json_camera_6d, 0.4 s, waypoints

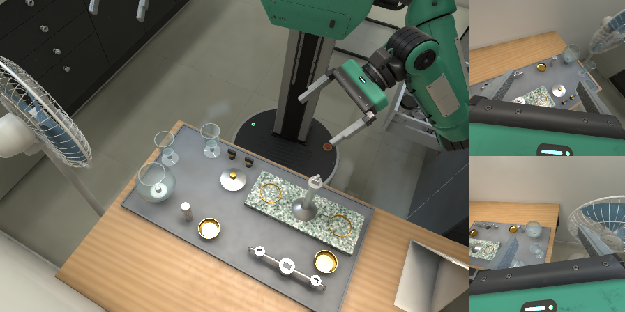R -272 -335 789, -18 98 2, -98 -18 10, 105. L 176 -78 702, -76 58 29, -43 -78 45, 110. Base. Camera 925, 0 -54 -84
{"right": {"position": [-0.272, -0.335, 0.789], "rotation": [-0.100, 0.000, -0.995, -0.979, -0.178, 0.098], "gripper": 0.105}, "left": {"position": [0.176, -0.078, 0.702], "rotation": [-0.491, -0.219, -0.843, -0.429, -0.781, 0.453], "gripper": 0.110}, "base": [0.000, 0.000, 0.000]}

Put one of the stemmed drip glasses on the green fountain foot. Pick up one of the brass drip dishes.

{"right": {"position": [-0.236, -0.216, 0.865], "rotation": [0.021, 0.093, -0.995, -1.000, 0.005, -0.021], "gripper": 0.082}, "left": {"position": [0.223, 0.068, 0.727], "rotation": [-0.468, -0.120, -0.875, -0.591, -0.694, 0.411], "gripper": 0.082}, "base": [0.000, 0.000, 0.000]}
